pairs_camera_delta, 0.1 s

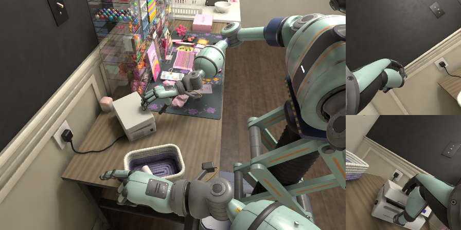R -87 -23 934, -54 70 46, -79 -23 -57, 67, tips 15 4 124, 21 87 125, 4 85 125, -12 86 122. L -108 182 497, -59 48 65, 78 53 32, 0, tips 33 -78 94, 29 -110 121, 5 -41 64, -10 -37 59. Camera 731, -1 -71 -71

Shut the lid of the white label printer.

R: position x=+3 y=+9 z=+11 rotation rx=+0.1 ry=+0.1 rz=+0.0 grip=-4 thumb thumb_x=+0 thumb_y=+3 thumb_z=+1 index index_x=+0 index_y=-1 index_z=+0 ring ring_x=+0 ring_y=+0 ring_z=+0 | L: position x=+0 y=+1 z=+0 rotation rx=+0.0 ry=+0.0 rz=-0.1 grip=+1 index index_x=+0 index_y=+0 index_z=+0 middle middle_x=+0 middle_y=+0 middle_z=+0 ring ring_x=+0 ring_y=+0 ring_z=+0
